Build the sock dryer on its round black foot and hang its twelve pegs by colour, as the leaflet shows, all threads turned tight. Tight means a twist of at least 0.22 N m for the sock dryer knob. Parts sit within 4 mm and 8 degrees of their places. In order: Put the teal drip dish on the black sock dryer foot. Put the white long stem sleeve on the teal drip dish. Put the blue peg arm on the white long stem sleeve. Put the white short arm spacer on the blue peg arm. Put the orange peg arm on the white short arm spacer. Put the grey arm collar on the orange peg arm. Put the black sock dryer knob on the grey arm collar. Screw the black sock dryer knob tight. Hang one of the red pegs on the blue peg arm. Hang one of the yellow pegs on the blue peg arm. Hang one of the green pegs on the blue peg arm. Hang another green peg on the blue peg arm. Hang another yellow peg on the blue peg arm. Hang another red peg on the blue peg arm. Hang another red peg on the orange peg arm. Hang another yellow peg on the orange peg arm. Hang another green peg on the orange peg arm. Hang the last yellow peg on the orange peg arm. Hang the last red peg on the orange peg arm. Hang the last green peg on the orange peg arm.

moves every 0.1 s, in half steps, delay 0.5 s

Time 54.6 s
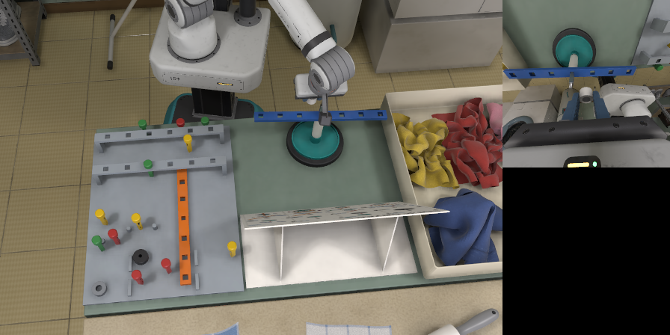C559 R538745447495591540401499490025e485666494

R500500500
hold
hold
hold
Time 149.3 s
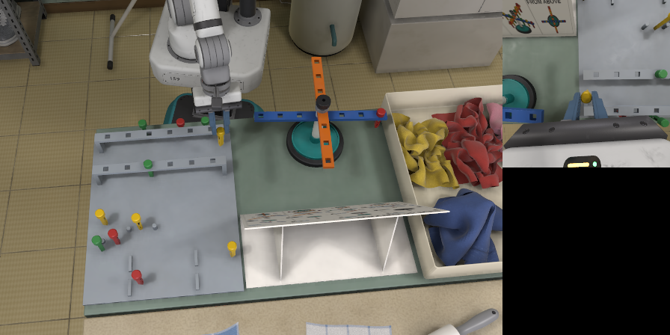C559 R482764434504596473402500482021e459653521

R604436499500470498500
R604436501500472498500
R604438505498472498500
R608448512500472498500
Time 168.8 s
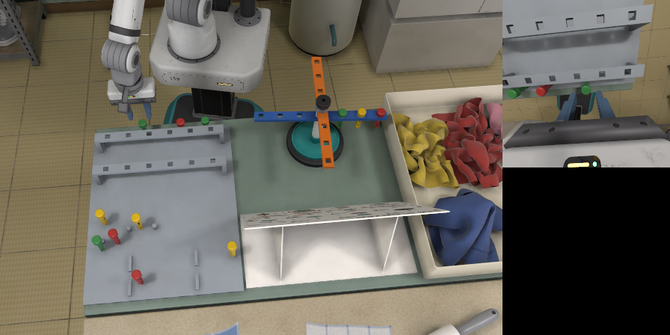C559 R425774451500600499400500491037e449654517

R500522498
R500534498
R500538500
R500532500
R500522500
R500510500
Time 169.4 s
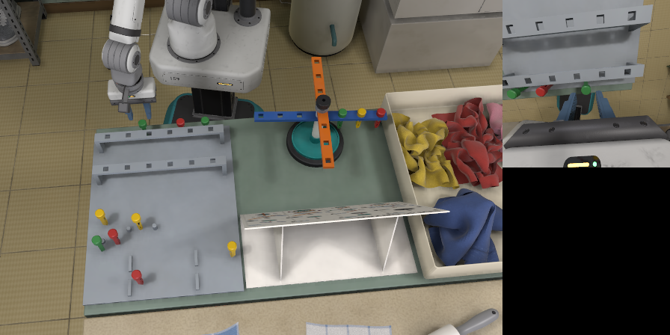C559 R425775451500600499400500491037e448654517

hold
hold
R500500500500498502463
hold
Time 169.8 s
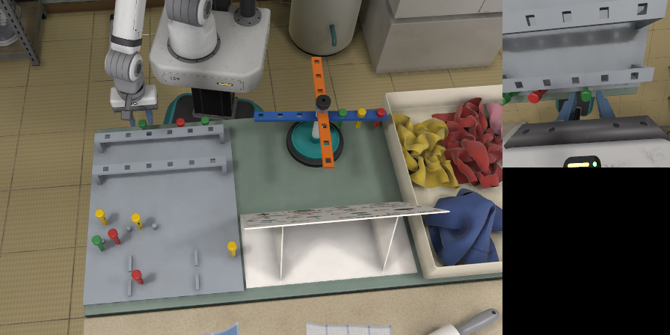C559 R425781451500600500400500490037e446655511

R500500500500500500500
hold
hold
hold
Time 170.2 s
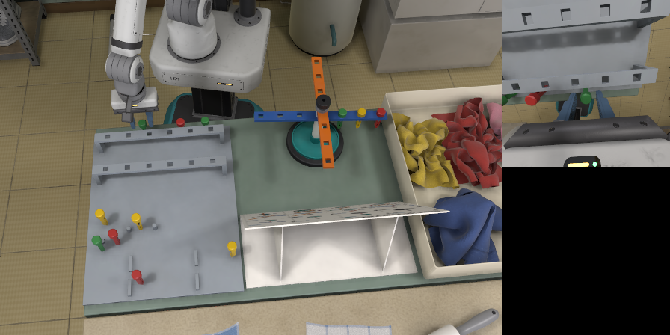C559 R425783451500600499400500490037e446656510

hold
hold
R500484504
R504468510500498500500
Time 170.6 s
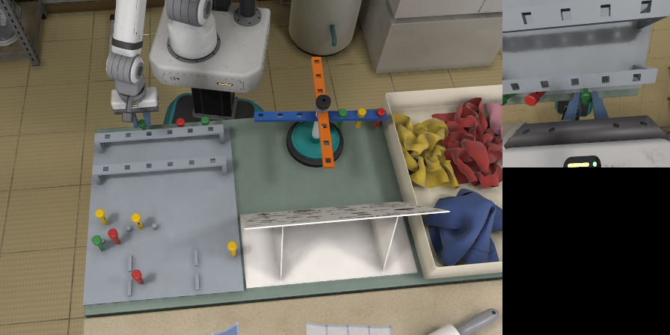C559 R425783451499600499401499490021e446656510

R526448526500488500500
R555440537500476500500
R581438541500466500500
R595444537500462500500
R600450527502462500500
R604454521502462498500
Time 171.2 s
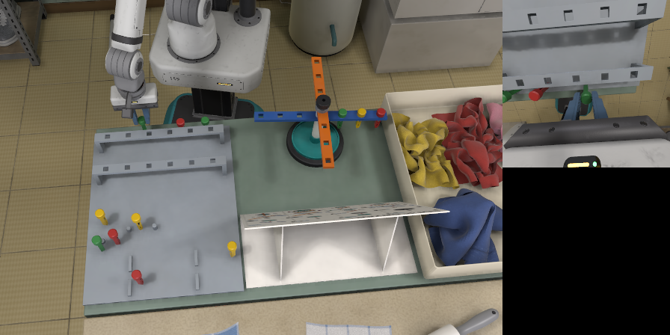C559 R426779452499600499401499489021e447655513

R608456512502462498500
R612460506500460498500
R614464498500460498500
R614468494500460498500
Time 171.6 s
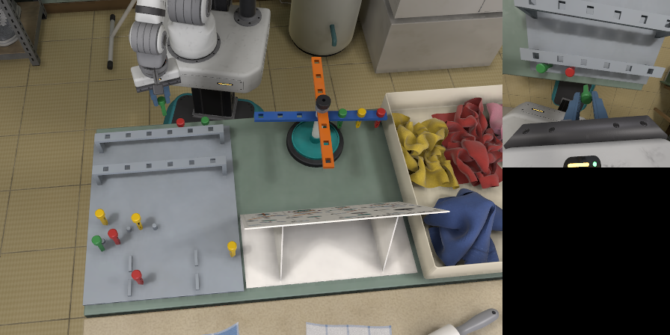C559 R442767460498600499406498466021e454652531

R614470488502462498500
R616472484502462498500
R616476480502462498500
R616478478500462498500
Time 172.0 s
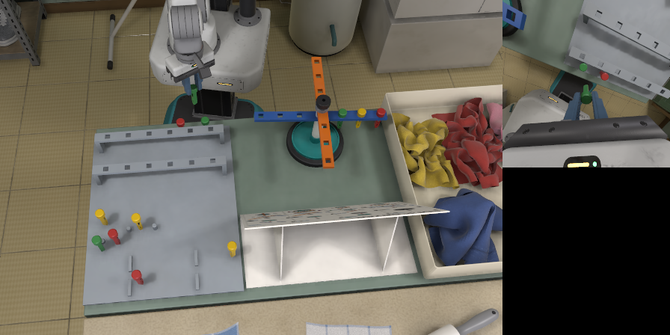C559 R464758462498600499419498442021e454652541

R616480476500462498500
R616480476500462498500
R616480472500462498500
R612482468500462498500
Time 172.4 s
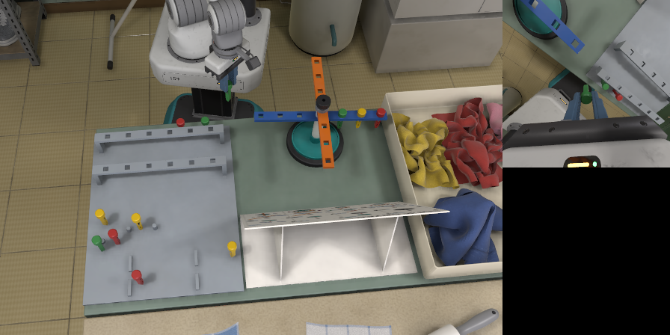C559 R484753460499600499434498425021e454652537

R599488463500464500500
R583494461500470500500
R554506471500480498500
R524516486
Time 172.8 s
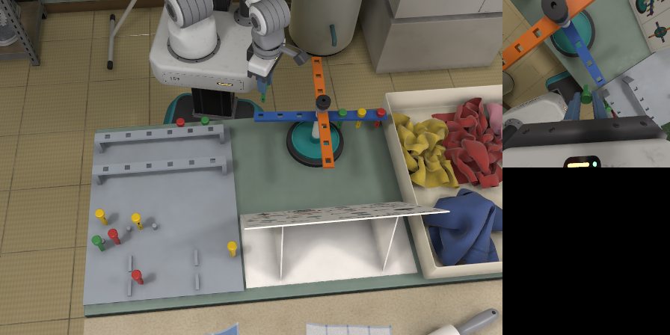C559 R510748455499600499459499409021e460653527

R504514496
hold
hold
hold
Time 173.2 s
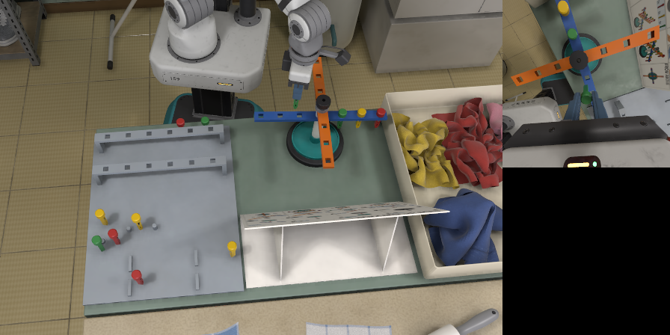C559 R527746449499600499480499402021e471655516

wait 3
R500510500
R502520502500498500500
R500526502
R500528500
R500536500
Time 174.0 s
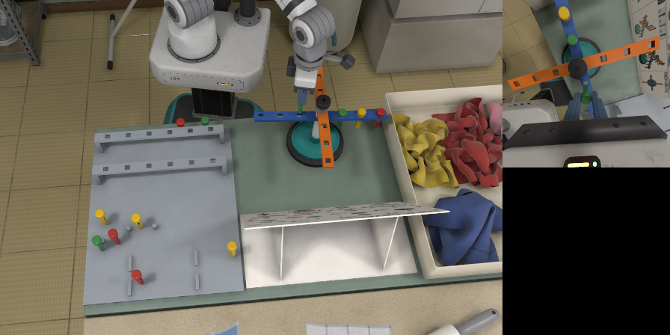C559 R530748447500600499483499401021e474656514

R500544500
R500550500
R500548500
R500538500
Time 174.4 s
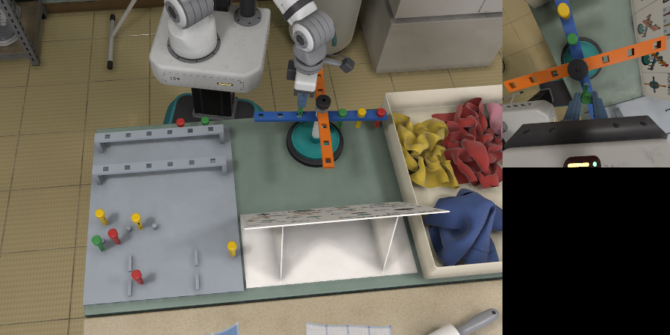C559 R531751447500600499484499401021e474657513

R500524500
hold
R500504500
hold
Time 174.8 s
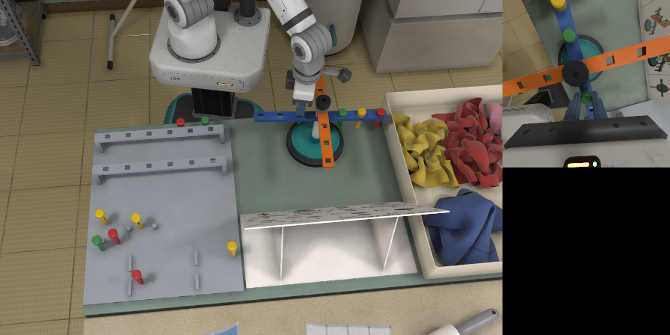C559 R530761447500600499484499401021e477658510

hold
hold
R500498500500500500511
hold
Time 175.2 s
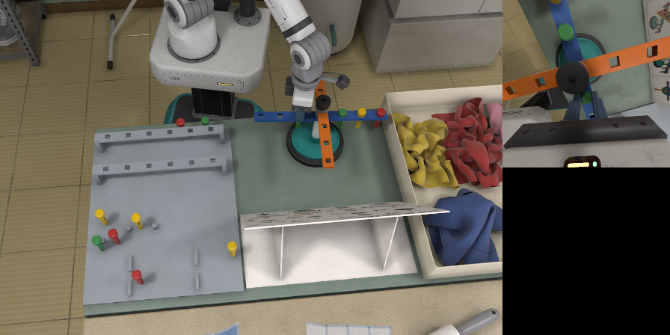C559 R531765447500600499484499401021e478659508

hold
hold
hold
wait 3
R500486500
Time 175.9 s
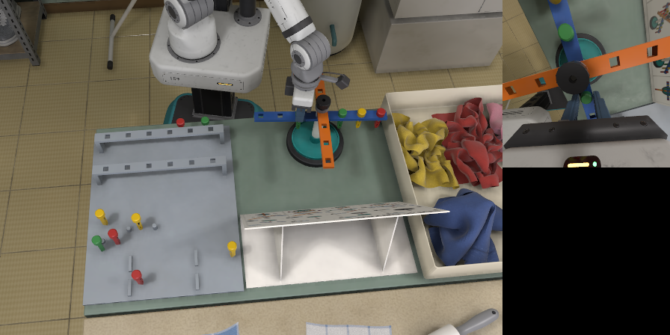C559 R531765447500600499484499401031e478659508

R496468496
R486448480500500496500
R471442458498502494505
R455464431498502490500
R447496411498502486500
R443522401498504484500
R443530401496504484500
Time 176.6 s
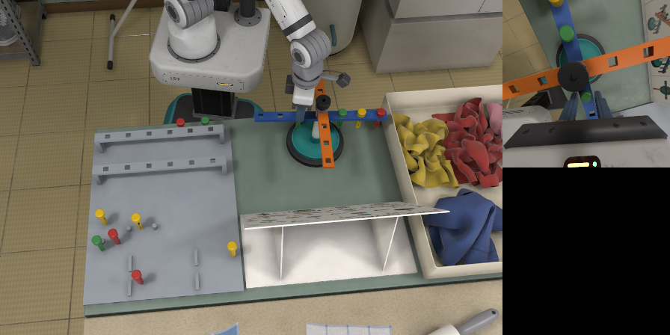C559 R530763447500600499484499401032e477658509

R441530403496502484500
R439526403496502482500
R435520405496504482500
R429512407496504482500
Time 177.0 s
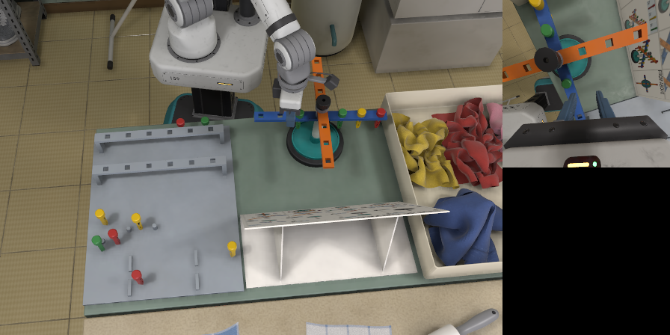C559 R522755435507600498483499401037e473658507

R425502411496504484500
R421496413496504484500
R423494415496504482500
R429498413496502482500
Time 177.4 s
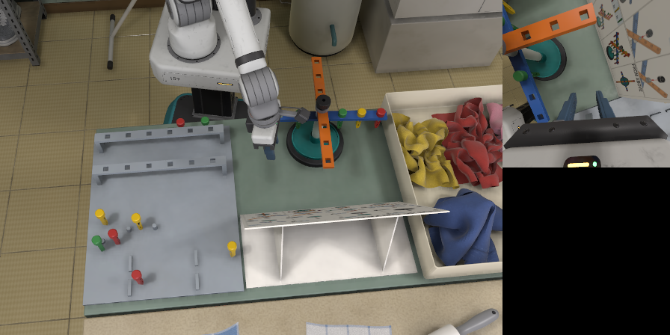C559 R510761414519598495481499402037e470662495

R447516403494504482500
R467534398494504482500
R485546406496504484500
R495548420496502486500
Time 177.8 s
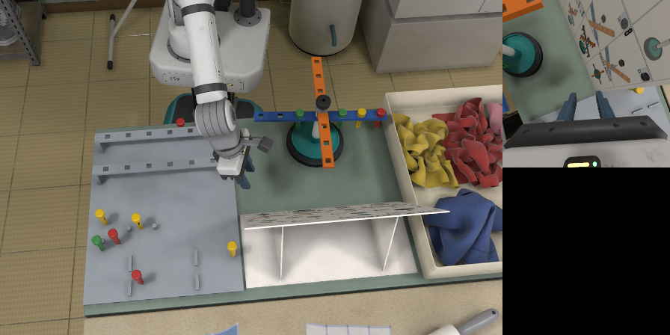C559 R495762396530595493478499402037e464667483

R507540450
R512530476498502496500
R510514494
hold
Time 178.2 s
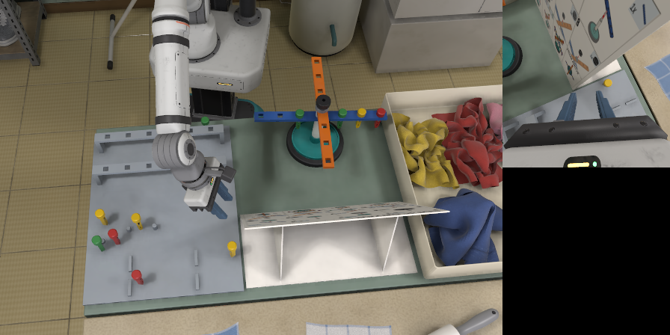C559 R484765377542590489476499403037e457677469

hold
hold
hold
R504508496
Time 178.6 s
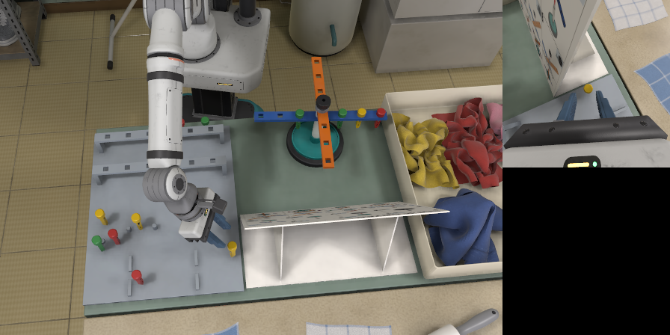C559 R484773365547587487475499403037e455687459

R510518492
R516528490
R518532492500500498500
R516528494
R510520496
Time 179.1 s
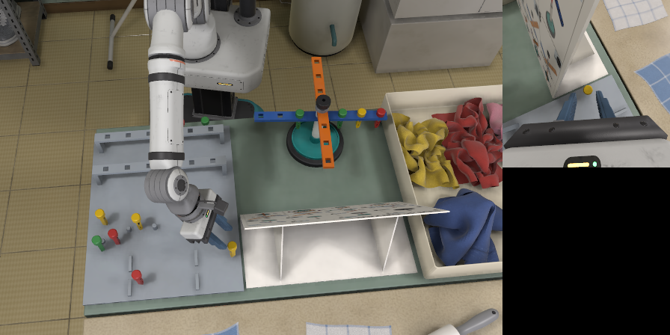C559 R484774365548587487475499403037e456687459

R506508498
hold
hold
R500500500500500500463
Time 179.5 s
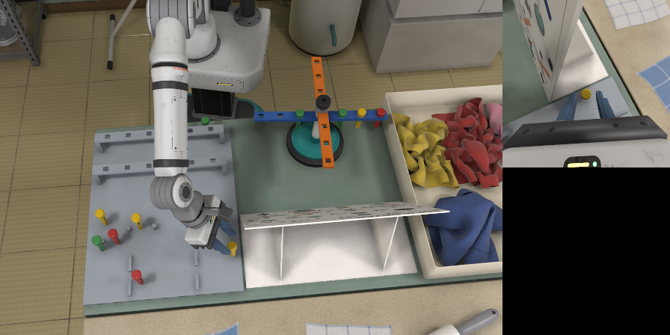C559 R487779364548587487475499403037e457691456

hold
hold
hold
hold
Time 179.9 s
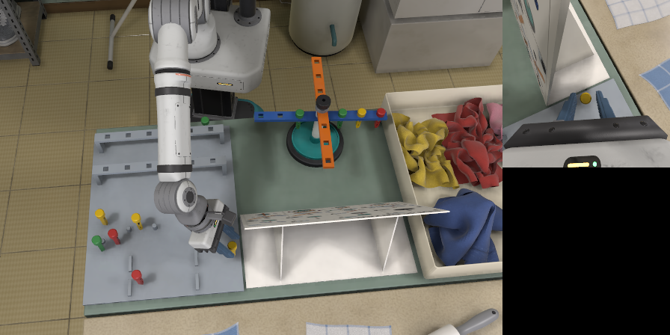C559 R488781363548587487475499403037e457692455

hold
hold
hold
R488488506
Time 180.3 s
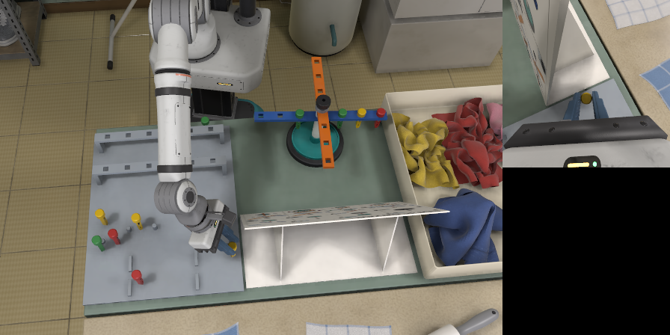C559 R488781363548587487475499403021e457692455

R478470510500498500500
R474436514500490500500
R478408520500480500500
R486394532500470500500
R495396550500464500500
R509418578500462500500
R521446600500464500500
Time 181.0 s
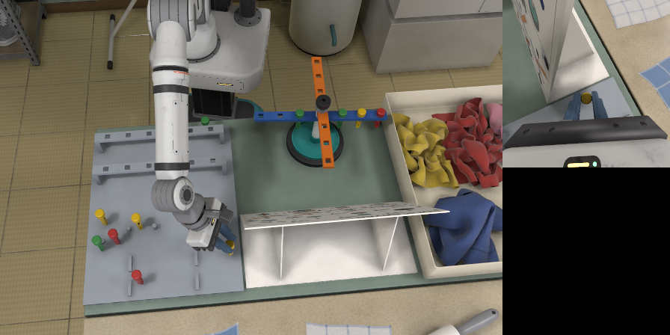C559 R486779364548587487475499403021e456690456

R532472614500466500500
R538488617500468500500
R544496617502470500500
R548494615502470500500
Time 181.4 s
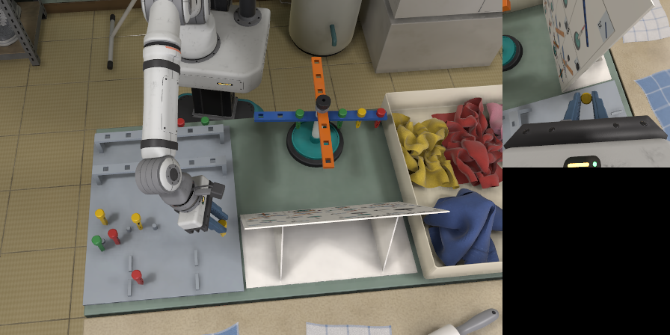C559 R483760370550587496493499400021e454684462

R554488611500468500500
R562484607500468500500
R567480603500470500500
R567480601502470500500
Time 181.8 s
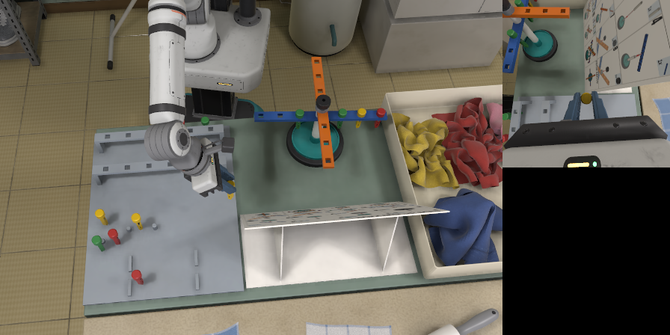C559 R487752389550587505514498401021e457672476

R563480603502470500500
R557480605502470500500
R549482599500474498500
R539488585500478498500
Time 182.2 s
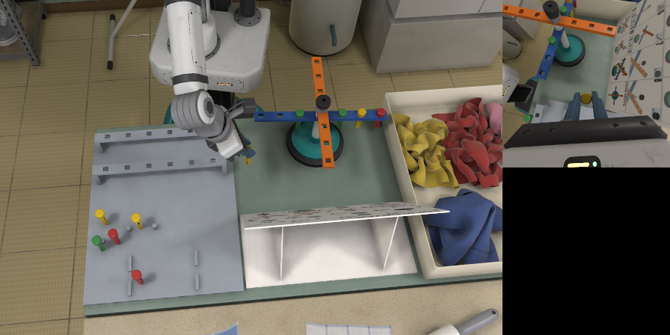C559 R498750411547587515535498406021e461664489

R525502558500484500500
R514512530
R506512510502496500500
hold
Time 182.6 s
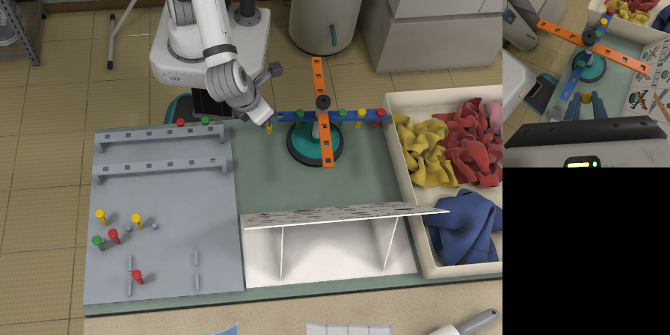C559 R512746435542587526556498417021e464659501

hold
hold
hold
hold
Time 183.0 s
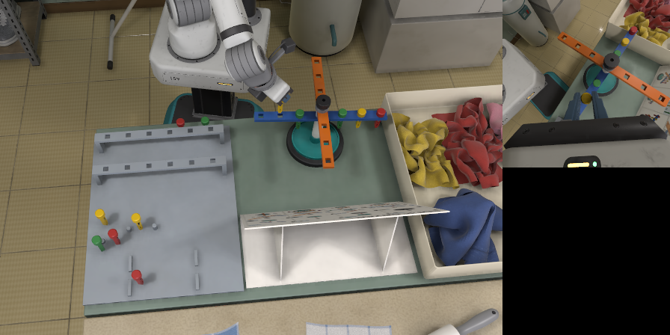C559 R518746447539587531565498424021e465656508

hold
R500512500
R500522500
R500528500500498498500
R500528500
R500536500
R500544500
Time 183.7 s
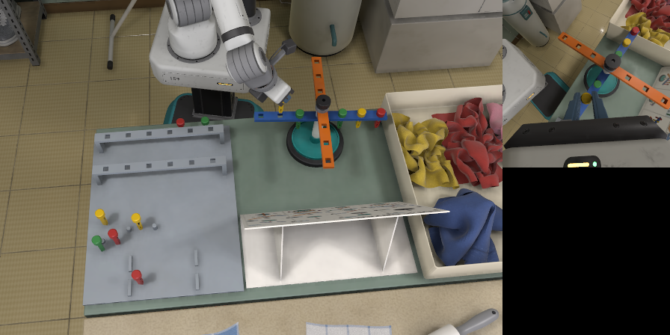C559 R518746448539587532566498425021e465657508

R500550498
R498548500
R500538500
R500526500
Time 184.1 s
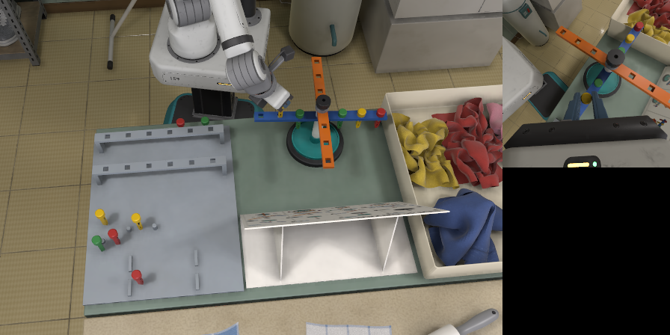C559 R518752448539586532566498425021e466657505

R500512500
hold
hold
R500502500500500500512
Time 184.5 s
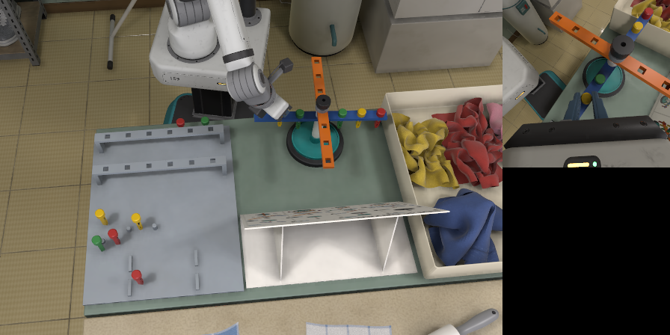C559 R518762447539586532567498425021e468659501

hold
hold
hold
R500498500
hold
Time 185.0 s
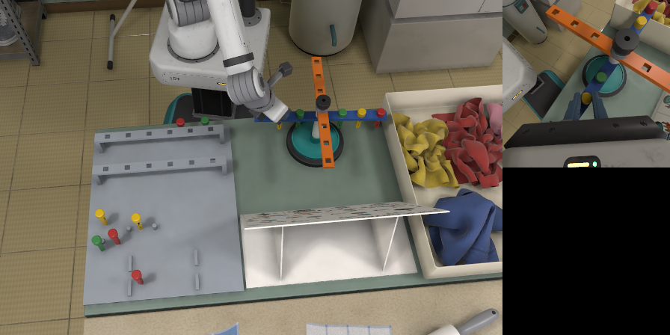C559 R518764447539586532566497425021e469660499

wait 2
R496488496
R488478490498502502500
R464474473496506504500
R441478457496512506504
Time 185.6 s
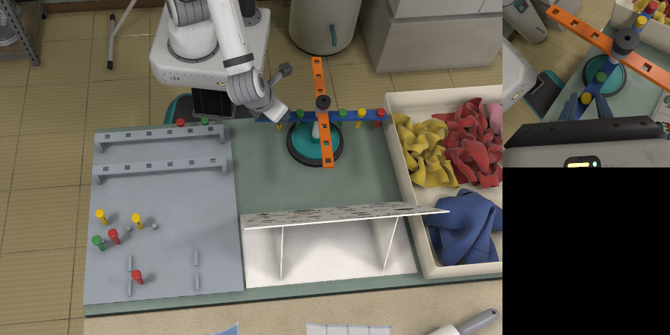C559 R518765447539586532567497425033e469660499

R421490441494518508500
R411502433492520510500
R407510429492522512500
R407514427492522514500
R407514427492522514500
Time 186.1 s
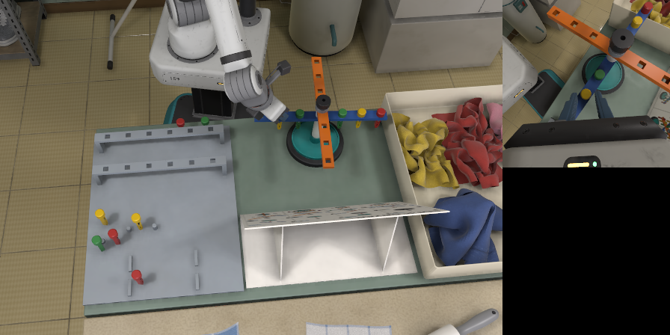C559 R515761445539587530565497424033e467659500

R407514429492522514500
R407514427494522514500
R407516427494522514500
R407516427494522514500
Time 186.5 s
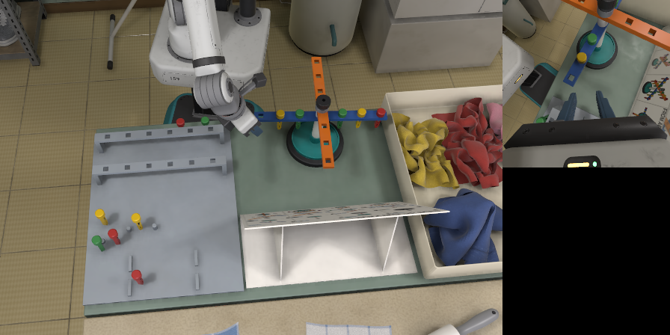C559 R498761432537591521555497416037e462660498

R407514429494522514500
R407514429496522516500
R407516427496522516500
R407516427496522516500
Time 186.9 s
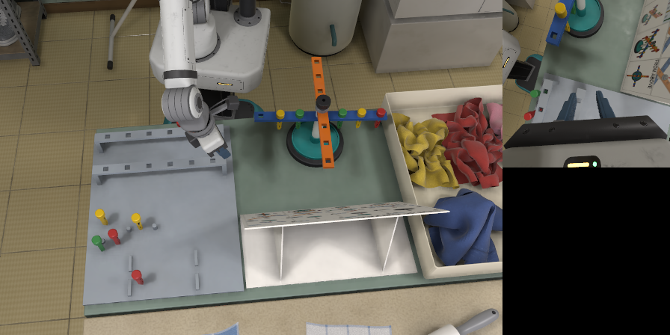C559 R479763418531595512541498409037e457662491

R407516429496522514500
R405514429498522514500
R405514429498522516500
R405512431498522516500
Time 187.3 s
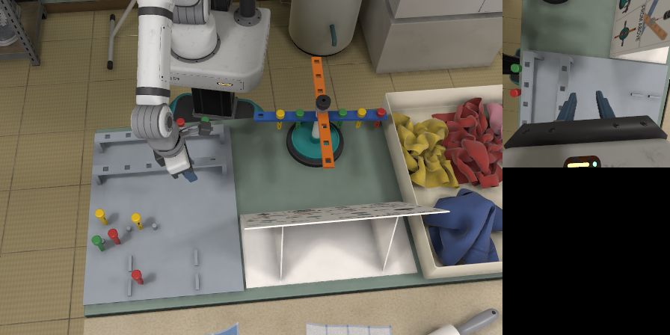C559 R460766403523597505527498404037e452667483

R407510433498522516500
R415506439500520514500
R429508449500516512500
R456514469500510508500
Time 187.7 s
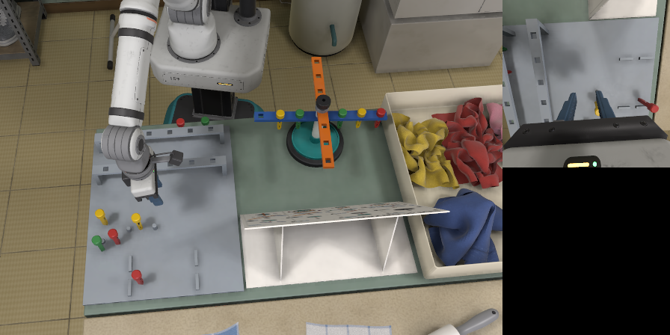C559 R443769391515599501513499401037e446674473

R478518488
R496514496
R500506500
hold
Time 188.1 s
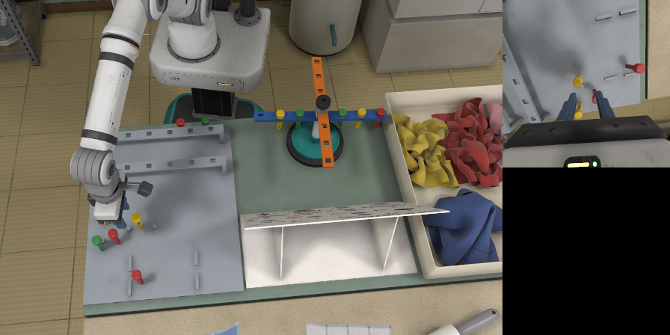C559 R424771377504600499498499400037e439685463

hold
hold
hold
R502510500
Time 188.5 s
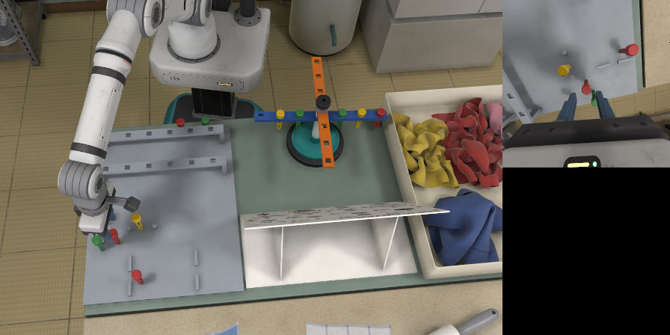C559 R416773372500600499492499400037e437690459

R502520500
R502532500
R500536500
R500532500
R500522500
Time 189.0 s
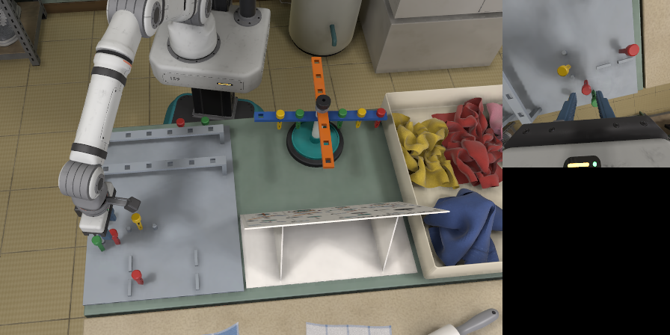C559 R416774372500600499492499400037e437690459

R500512500
hold
hold
R500498500500500500463
